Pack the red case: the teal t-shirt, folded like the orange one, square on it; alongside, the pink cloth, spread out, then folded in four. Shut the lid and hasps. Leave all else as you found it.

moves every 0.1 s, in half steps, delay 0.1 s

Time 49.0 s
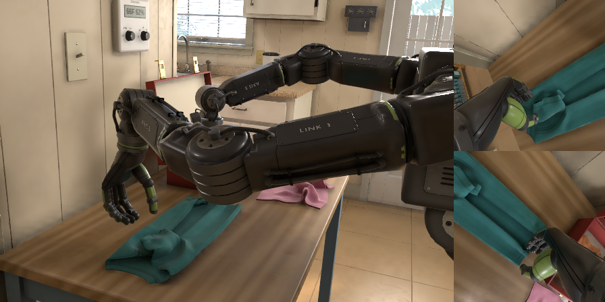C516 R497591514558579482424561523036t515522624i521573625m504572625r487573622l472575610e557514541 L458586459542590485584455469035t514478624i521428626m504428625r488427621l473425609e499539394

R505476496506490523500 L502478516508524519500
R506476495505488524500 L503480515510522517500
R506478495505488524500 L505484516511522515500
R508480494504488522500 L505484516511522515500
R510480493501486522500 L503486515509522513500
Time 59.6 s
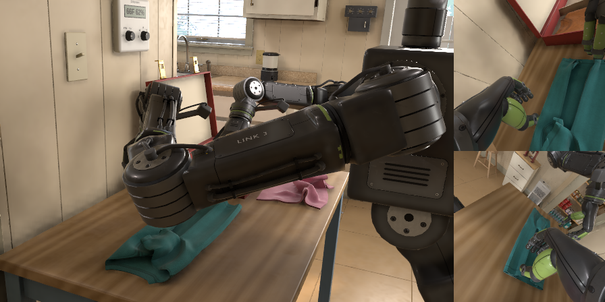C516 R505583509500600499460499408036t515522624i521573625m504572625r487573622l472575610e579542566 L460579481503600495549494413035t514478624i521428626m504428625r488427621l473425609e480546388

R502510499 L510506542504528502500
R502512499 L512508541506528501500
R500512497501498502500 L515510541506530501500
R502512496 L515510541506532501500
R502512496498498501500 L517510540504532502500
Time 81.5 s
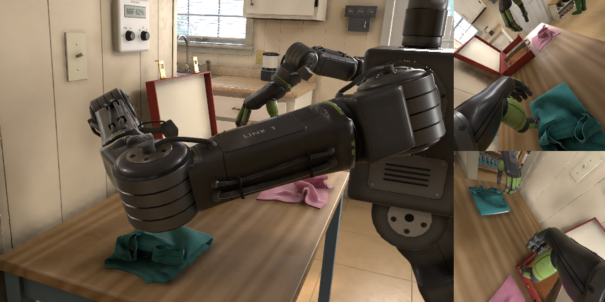C516 R520560524502600501401502488040t515520624i521574625m504574625r487575622l473576609e604522570 L465578464502600505462506408049t515485624i521421625m504421625r487421621l473419609e480539371

R515498538500510503500 L512500506t500501500
R512498531500508503500 L511498505498500501500
R507498517
R502498503500502500500
L500500497
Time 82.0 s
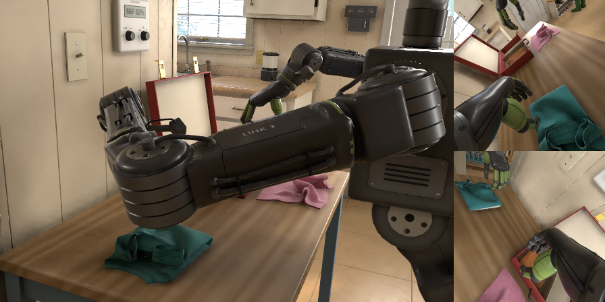C516 R523560532500600500400500495040t515520624i521574625m504574625r487575622l473576609e615520568 L467578465501600503462504407050t515486624i521421625m504421625r487421621l473419609e480539372

hold
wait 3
R502496496
L499498496
R500498497
hold
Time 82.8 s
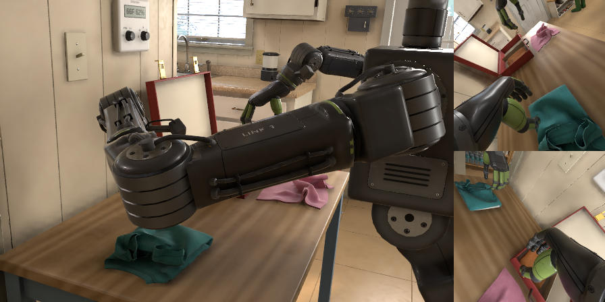C516 R523560532500600500400500495040t515520624i521574625m504574625r487575622l473576609e615520569 L467578465501600504462504408050t515486624i521421625m504421625r487421621l473419609e480539372

hold
L509504506498500501500t500496500i500502500m500501500r500501500l500501500
L517512513497502502500t500492500i500504500m500502500r500503500l500504500
L520520518496502501500t500497500i500501500m500501500l500503500
L521524519496502501500t500493500i500504500m500503500r500505500l500505500
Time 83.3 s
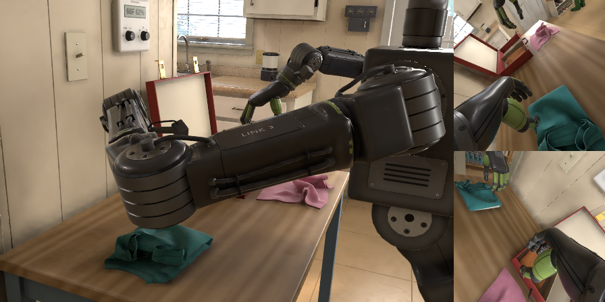C516 R522560531500600500400500495040t515520624i521574625m504574625r487575622l473576609e615520569 L468580466500600502462502408045t515482624i521423625m504422625r487422621l473420609e479540373

L523530518494502502500t500501500i500501500m500501500
L522534516492502503500t500495500i500503500m500502500r500505500l500504500
L518536514495504504500t500498500i500504500m500505500l500503500
L514536509497502502500t500498500
L512536506i499500500m501500500
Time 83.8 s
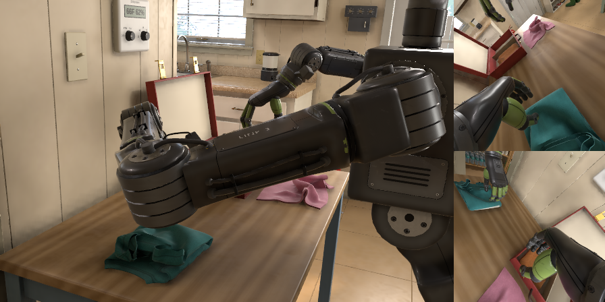C516 R522560532500600500400500495040t515520624i521574625m504574625r487575622l473576609e615520569 L473589472499600496459496409036t515477624i521427625m504425625r487428621l473426609e479543379

L508534504498500501500t500493499i500503500m500501500
L506532501t500501500i500499500m500501500
L504524499t500496499i500503499m500503499
L503512498t500503501i500500501m500502500
Li500500501
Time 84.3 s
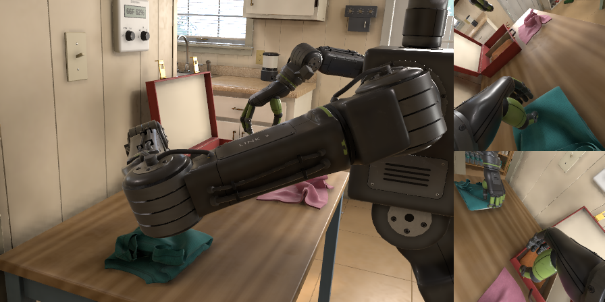C516 R522560532500600500400500495040t515520624i521574625m504574625r487575622l473576609e615520569 L475598473498600495459494409031t515475624i521430625m504429625r487429621l473427609e480547381

hold
Lt500501500
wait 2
L500500497
L499504498498500501500
L499508498
L500510500497502502500
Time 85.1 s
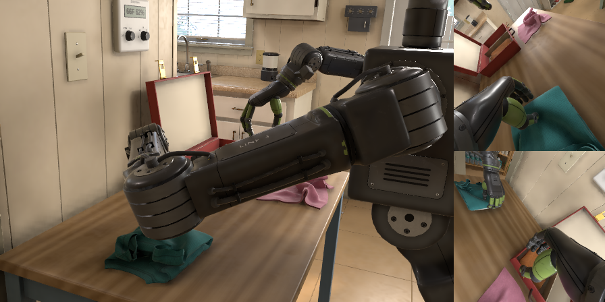C516 R522560532500600500400500495040t515520624i521574625m504574625r487575622l473576609e615520569 L475599473498600494459494409032t515477624i521430626m504430625r487429621l473427609e481548382

L500510500
L500508500498500501500
L502508499
L502510496
L502510496
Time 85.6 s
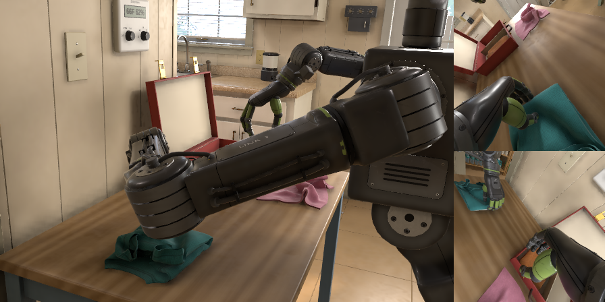C516 R522560532500600500400500495040t515520624i521574625m504574625r487575622l473576609e615520569 L475602474497600492459492409032t515477624i521430626m504430625r487429621l473427609e481548383

L500508497
L502508499e500498503
L502510499
L500510497
L500498497
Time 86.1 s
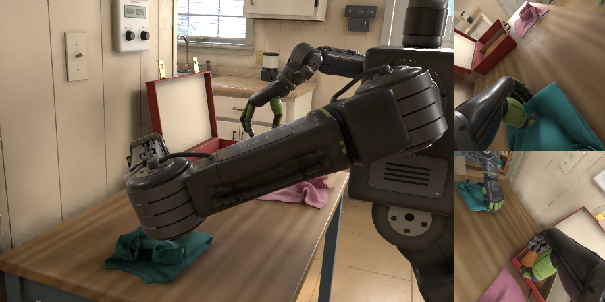C516 R522560532500600500400500495040t515520624i521574625m504574625r487575622l473577609e615519569 L475605474497600492459492409032t515477624i521430626m504430625r487429621l473427609e481549383

Li500500499
hold
hold
L502498496
Lt499500500
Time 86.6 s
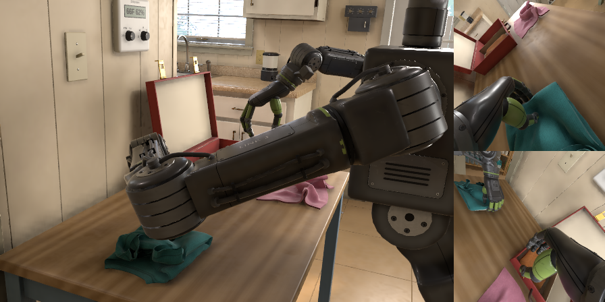C516 R522560532500600500400500495040t515520624i521574625m504574625r487575622l473576609e615520569 L475605474497600492459491409032t515477624i521430625m504430625r487429621l473427609e481549384

hold
hold
L500500497
L500502497
Lt500501500
L500502497
hold
L500504497
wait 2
Lt500497500m500501500r500505500l500505500
L501504494t501489498i500504499m500503499
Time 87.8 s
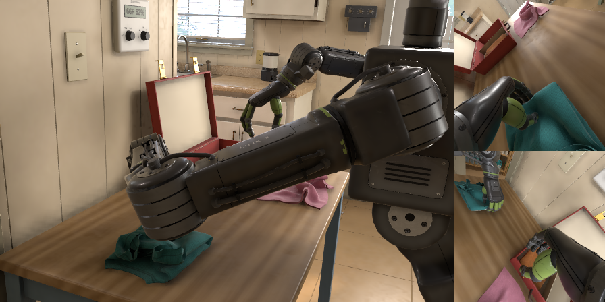C516 R523560532500600500400500495040t515520624i521574625m504574625r487575622l473576609e615520569 L475605473496600492459491409032t515477624i521430625m504430625r487429621l473427609e481549383

L500504493t501482496i500508499m500505499
L500502493t501481495i500509499m500505499r500502500l500502500
L501502494t501486496i500507499m500505499r500503500l500503500
L499500496t501492497i500506498m500505499r500505500l500504500
L500500493t500495499i500506499l500504500
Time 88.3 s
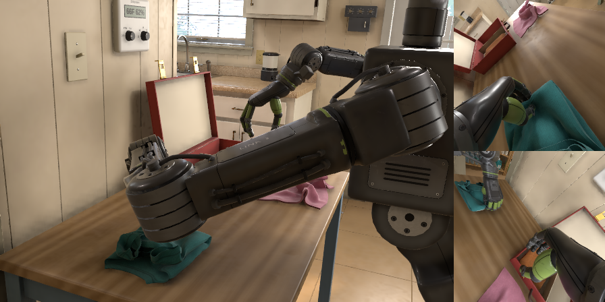C516 R522560532500600500400500495040t515520624i521574625m504574625r487575622l473576609e615520569 L474606472497600492459491409006t516458620i521438624m504436624r487435621l473433609e481549383

L500500493t500495499m500503500r500504500l500503500
L500502493t500495499i499505499m500503500l500503500
Lt501494498i499506498m500504499r500503500l500503500
L499504491t501493498i500507498m500504499r500503500l500503500
Li500507498
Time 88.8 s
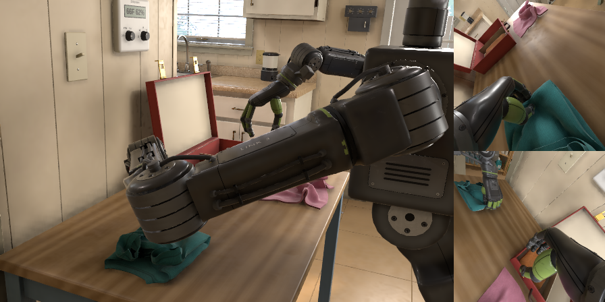C516 R523560532500600500400500495040t515520624i521574625m504574625r487575622l473576609e615520569 L474606472497600493459492409002t516457620i520440624m504440624r487440622l473439609e481549382

L499504491r500502500
L499504491t500493497i500508498m500504499r500502500l500501500
L497504490l500501500
hold
L499504491t500492497i499509497r500501500l500501500
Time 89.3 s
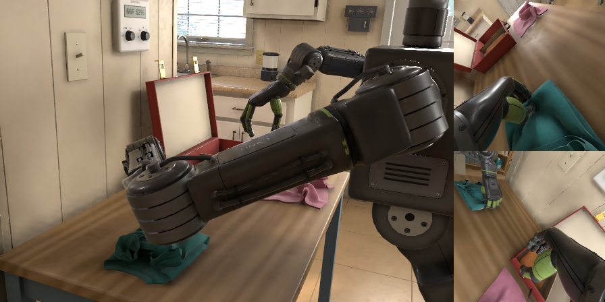C516 R522560532500600500400500495040t515520624i521574625m504574625r487575622l473576609e615520569 L473606471497600493459492409001t517456621i521440625m504441624r487443622l473441609e481549381

Lr500501500l500501500
Lm501504499
hold
hold
Lr500501500l500501500
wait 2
L501498494
L501488494498500501500
L499478496t500491497
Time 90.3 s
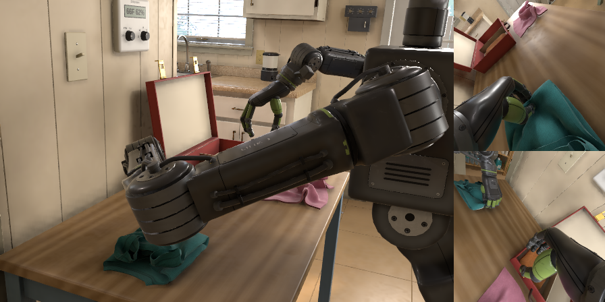C516 R522560532500600500400500495040t515520624i521574625m504574625r487575622l473576609e615520569 L473605470497600493459492409001t517457621i521440624m505442624r487444622l473443609e481549380

L500472497
L500466497498500501500
L499464496i500509497r500501500
L499462491497500502500t501490496m500504498l500501500
L497460490i500510497
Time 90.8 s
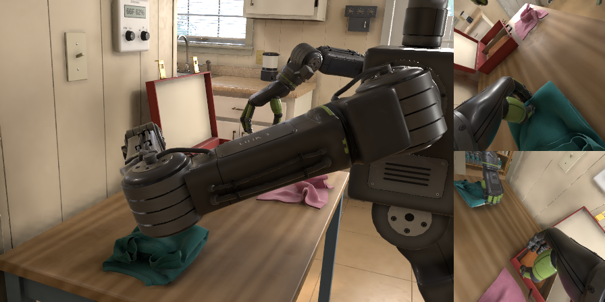C516 R522560532500600500400500495040t515520624i521574625m504574625r487575622l473576609e615520569 L473598469496600491459490409000t517456621i521440624m505442624r487444622l473443609e480546380

L496460488496500501500
L495460486496500501500m500504499
L495458486496500501500t500490496
L494458485r500501500
L495460484t500489496i499510497m500504498
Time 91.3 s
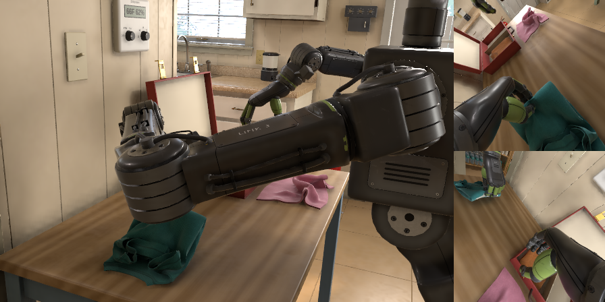C516 R522560532500600500400500495040t515520624i521574625m504574625r487575622l473576609e615520569 L471588466494599487459486410000t517457621i522441625m504443625r487445622l473444609e479540379

L495462484l500501500
L495464484
L495468484i499511496m500505498r500501500e497480490
L494470485
L495474486t500488495
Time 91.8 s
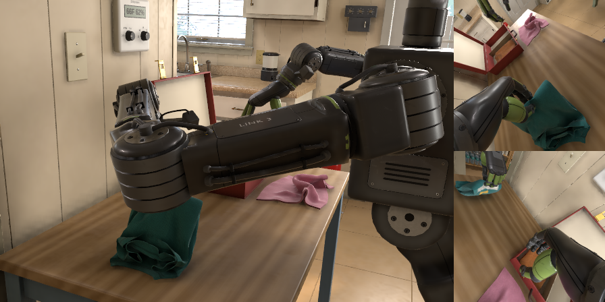C516 R522560532500600500400500495040t515520624i521574625m504574625r487575622l473576609e615519569 L470578462494599487459486410000t517457622i521441625m504443624r487446622l473445609e478535376

L496478488
L497480490
hold
hold
L500498497
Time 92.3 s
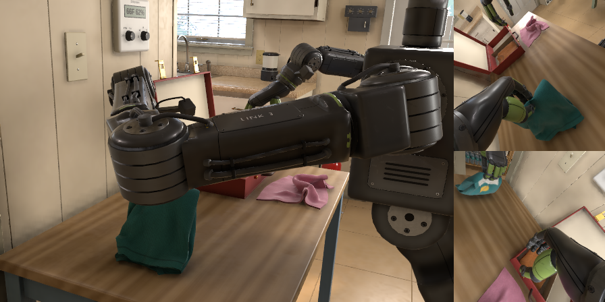C516 R522560532500600500400500495040t515520624i521574625m504574625r487575622l473576609e615519569 L469573460494599487459486410000t517457622i521441625m504444625r487447622l473445609e478533374

hold
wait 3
L500486493501498502500
L497474490503498500500
L498468487
L497466485503498498500
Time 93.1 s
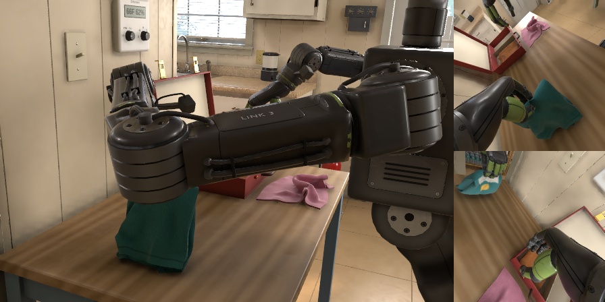C516 R522560532500600500400500495040t515520624i521574625m504574625r487575622l473577609e615519569 L468570459494599488460486409000t517457622i521441625m504444625r487447622l473445609e478532373

L495462486504498499500
L495462486504498499500
L496464488503496498500
L496464491503496498500
L498468494504492499500
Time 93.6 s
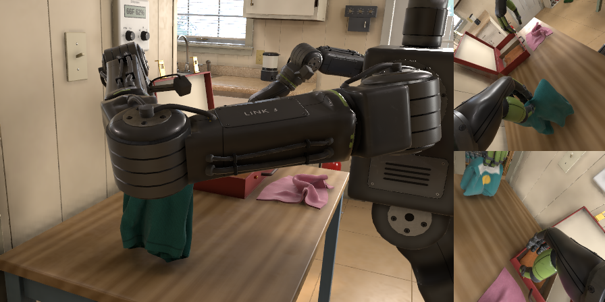C516 R522560532500600500400500495040t515520624i521574625m504574625r487575622l473576609e615519569 L467561456496599491462490408000t517457622i521441625m504444625r487447622l473445609e478529370

L499472498504486499500
L498474501503482500500
L497474502503480500500l500501500
L498474504503478500500e499482496
L499474506503478500500e499480496
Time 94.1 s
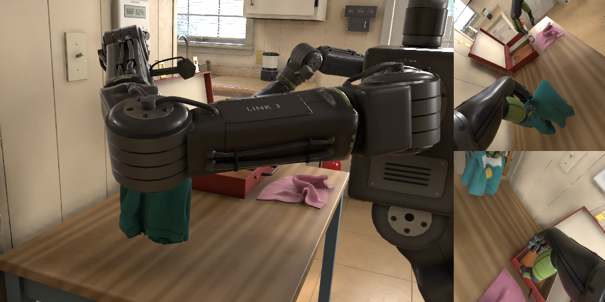C516 R522560532500600500400500495040t515520624i521574625m504574625r487575622l473577609e615519569 L466554456497600494474493404000t516457622i521441625m504444625r487447622l473445609e478526368

L497474507504478499500
L497474507504478499500
L497478510503478500500
L497480510503478500500
L498482511504476499500
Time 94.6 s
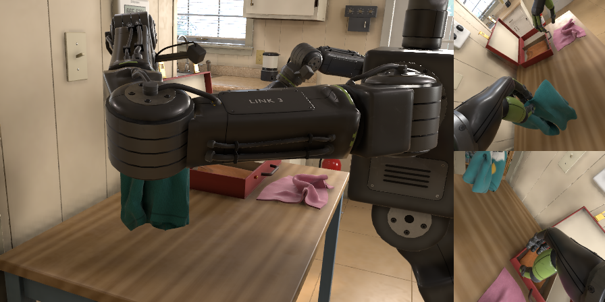C516 R522560532500600500400500495040t515520624i521574625m504574625r487575622l473576609e615520569 L465547459499600496495496400000t516457622i521441625m504444625r487447622l473446609e478522367

L497484512506476501500
L497486512504476502500
L498488511503476500500
L498490511503476500500
L497492512503476500500
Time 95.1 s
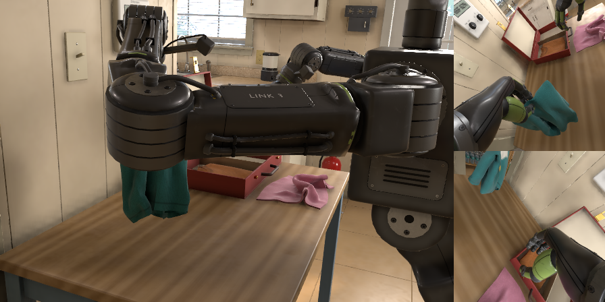C516 R522560532500600500400500495040t515520624i521574625m504574625r487575622l473576609e615520569 L464544463499600499518499402000t516457622i521441625m504444625r487447622l473446609e478520368

L497494512504474502500
L497494512502474503500
L497494512501476502500
L498494514501476502500
L496494515502476503500
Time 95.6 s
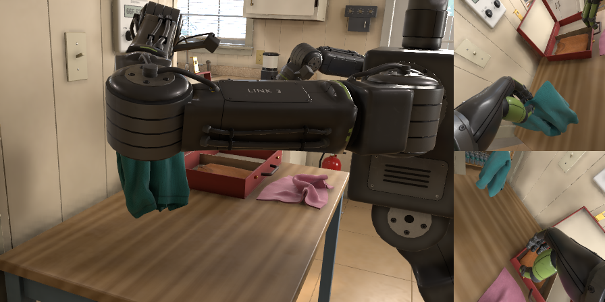C516 R522560532500600500400500495040t515520624i521574625m504574625r487575622l473576609e615520569 L462542467498600501541502409000t515457622i521441625m504444625r487447622l473446609e477518371

L496494515502476503500
L498496514501476502500
L498496514501476502500
L496494515502476503500e496486522
L496494515502478503500
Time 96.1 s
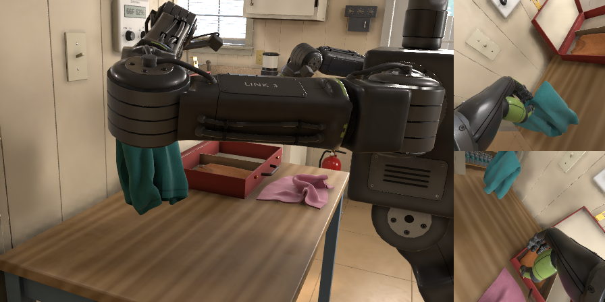C516 R522560532500600500400500495040t515520624i521574625m504574625r487575622l473576609e615520569 L461542472496600502561504421000t515457622i521441625m504444625r487447622l473446609e476516377

L496496515501478502500
L496498515501478502500
L498496514501480502500
L498496514501480502500
L498496514501480502500
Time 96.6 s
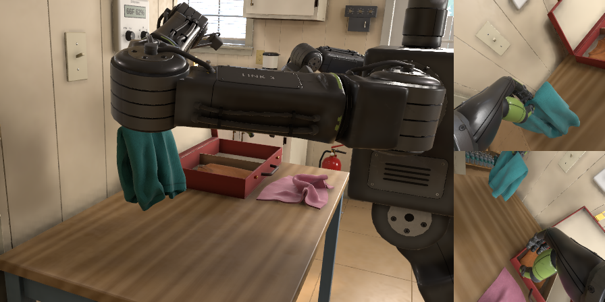C516 R522560532500600500400500495040t515520624i521574625m504574625r487575622l473576609e615520569 L460541477494600503576506435000t515457622i521441625m504444625r487447622l473446609e475513384

L498496514502482503500
L497496512502484503500
L498498511501484502500
L498498511503484500500
L498498511501486502500
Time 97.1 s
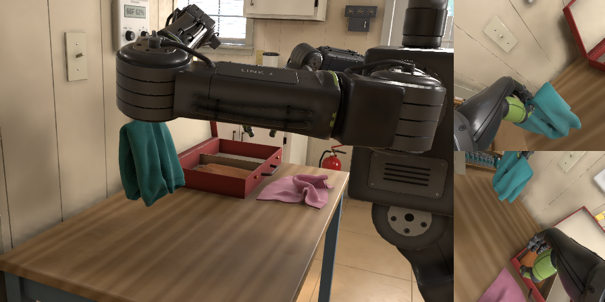C516 R522560532500600500400500495040t515520624i521574625m504574625r487575622l473576609e615520569 L458541481492600503586508449000t515457622i521441625m504444625r487447622l473446609e475512392

L497498510501486502500
L499496508501488502500
L500496507501490502500
L499498506500490500500
hold
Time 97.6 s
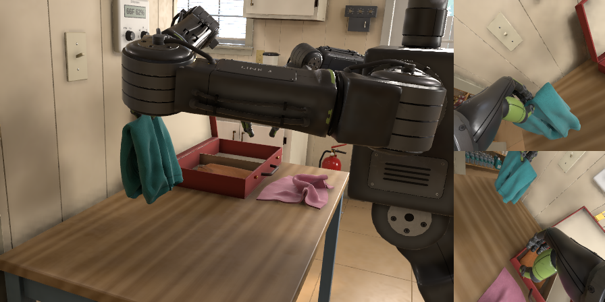C516 R522560532500600500400500495040t515520624i521574625m504574625r487575622l473576609e615520569 L458541485491600503591509460000t515457622i521441625m504444625r487447622l473446609e475511397

hold
hold
hold
hold
hold
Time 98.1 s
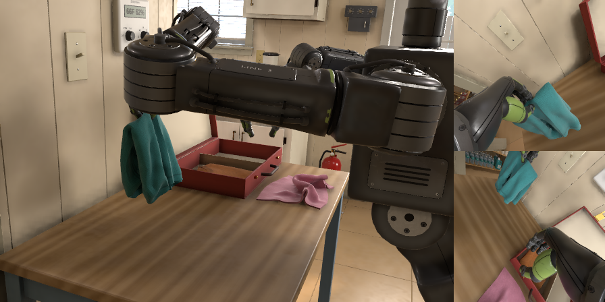C516 R522560532500600500400500495040t515520624i521574625m504574625r487575622l473576609e615520569 L457541485492600503592509463000t515457622i521441625m504443625r487447622l473446609e476511399

hold
hold
hold
hold
hold
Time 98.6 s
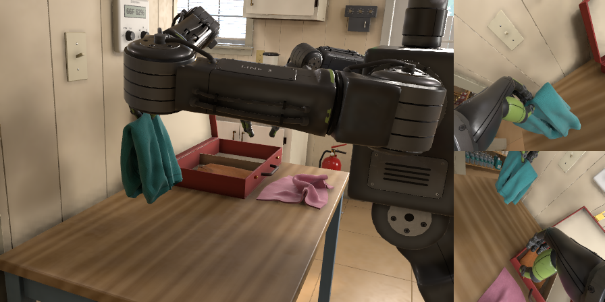C516 R522560532500600500400500495040t515520624i521574625m504574625r487575622l473576609e615520569 L457541485492600503592509463000t515457622i521441625m504443625r487447622l473446609e476511399

hold
hold
hold
hold
hold
hold
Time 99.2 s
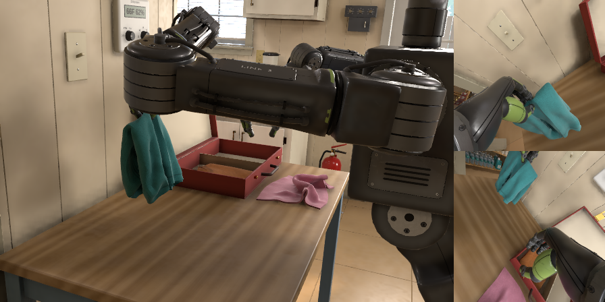C516 R522560532500600500400500495040t515520624i521574625m504574625r487575622l473576609e615520569 L457541485492600503592509463000t515457622i521441625m504443625r487447622l473446609e476511399

hold
hold
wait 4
B500499500
B500494500
L502496499 B499487500
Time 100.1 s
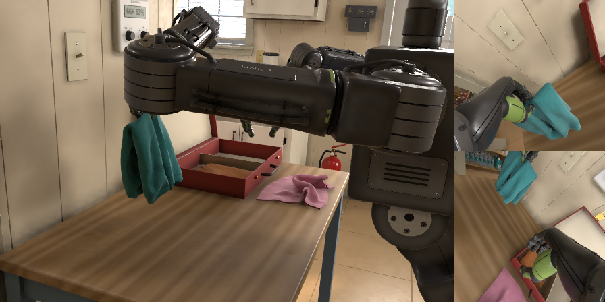C516 R522560532500600500400500495040t515520624i521574625m504574625r487575622l473576609e615520569 L457541485492600503592509463000t515457622i521441625m504443625r487447622l473446609e476511399

B498479500
B498471499
B497463499
B497457500
B497453500
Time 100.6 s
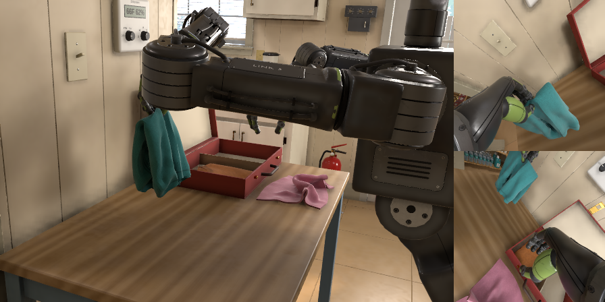C516 R528560543500600500400500495040t515520624i521574625m504574625r487575622l473576609e621520580 L463541497492600503592509462000t515457622i521441625m504443625r487447622l473446609e481511411

B496449499
B496445499
B496442499
B496442499
B495442499
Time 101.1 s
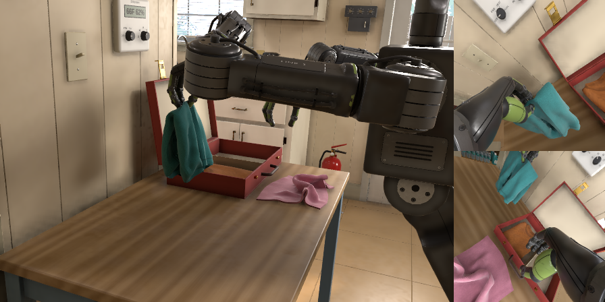C516 R541560569500600500400500495040t515520624i521574625m504574625r487575622l473576609e634520606 L476541523492600503592509462000t515457622i521441625m504443625r487447622l473446609e494511437

B496443500
B496445500
B496448499
B496452499
B497457499
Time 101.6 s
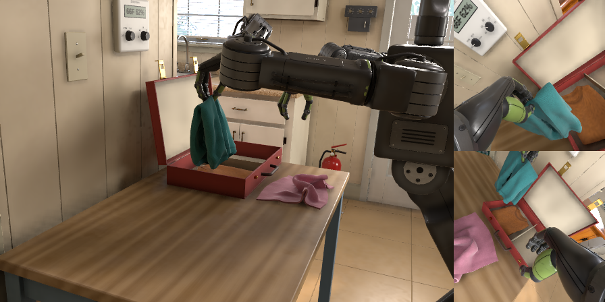C516 R556560597500600499400500496040t515520624i521574625m504574625r487575622l473576609e648520634 L490541552492600503592509462000t515457622i521441625m504444625r487447622l473446609e508511464

B498463500
B498470500
B498477500
B499485499
B500493500
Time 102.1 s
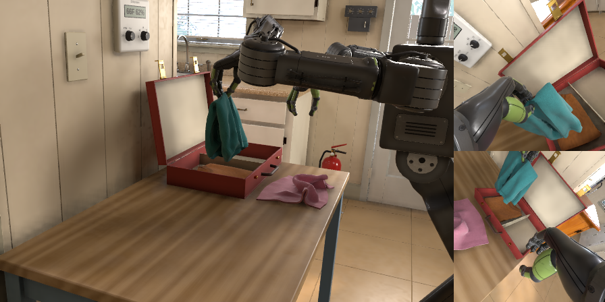C516 R564560615500600499400500496040t515520624i521574625m504574625r487575622l473576609e656520651 L499541569492600503592509462000t515457622i521441625m504444625r487447622l473446609e516511481

hold
hold
hold
hold
hold
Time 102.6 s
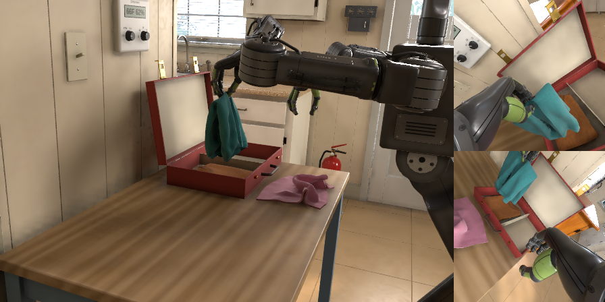C516 R565560615500600500400500496040t515520624i521574625m504574625r487575622l473577609e657520652 L499541570492600503592509462000t515457622i521441625m504443625r487447622l473446609e517511483

hold
hold
hold
hold
hold
